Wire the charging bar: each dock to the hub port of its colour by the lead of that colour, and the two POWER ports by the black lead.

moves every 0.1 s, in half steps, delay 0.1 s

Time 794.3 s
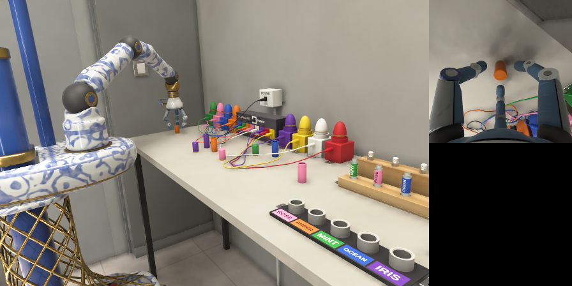C515 R443580646500600500586500551056t500464647i531518646m469518646e414482579

R500508500
R500504498
hold
hold
Rt500510500i492495500m509495500
Rt500520500i487493501m513492501
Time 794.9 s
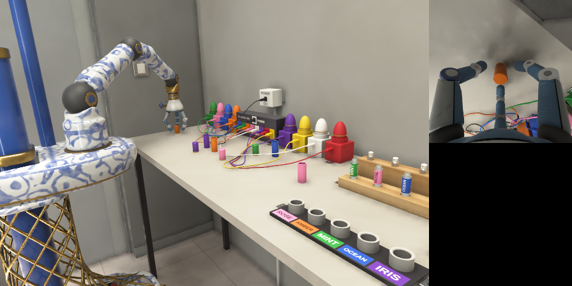C515 R443581646500600500586500551056t500464647i531518646m469518646e414483579

Ri487493501m513492501
Ri488493500m512493500
hold
Ri494497499
Rt500503500i491496498m507497498
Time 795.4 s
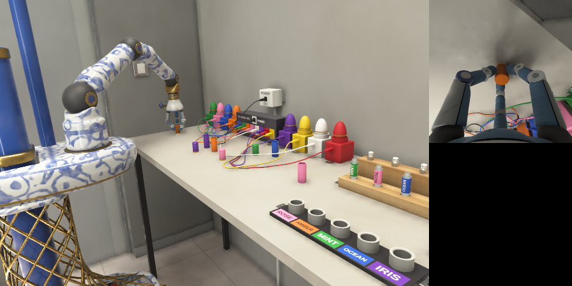C515 R443581646500600500586500551021t500483647i518510648m483509648e414483579

Rt500505499i488495496m510496496
Rt500506498i485493494m512495494
Rt500507497i483493492m515494492
Rt500508495i482492490m517493490
Rt500509494i480491488m519493489
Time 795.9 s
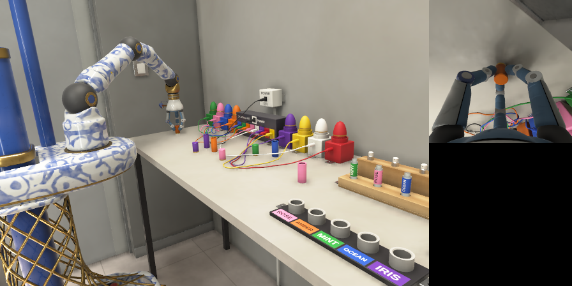C515 R443581646500600500586500551019t500483648i516509648m484508647e414483579

R500496500
R500474500
R502450496
R507428476
R514420451
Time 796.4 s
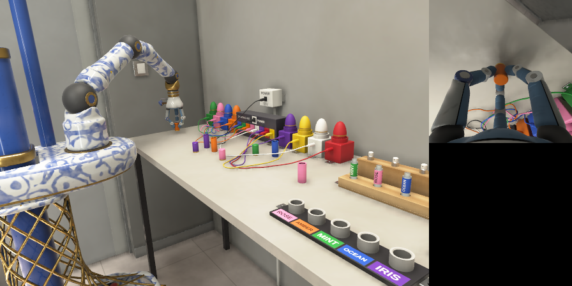C515 R444574645500600501586500551019t500483646i515509647m484508647e414477576

R524434421
R533458399
R535478388
R536488384
R534494383
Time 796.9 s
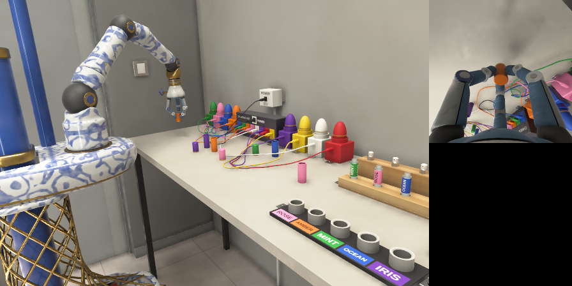C515 R451562622500600501586499551019t500483646i515509647m484508647e414460558

R534496385
R534498385
R534502385
R534506385
R533510389
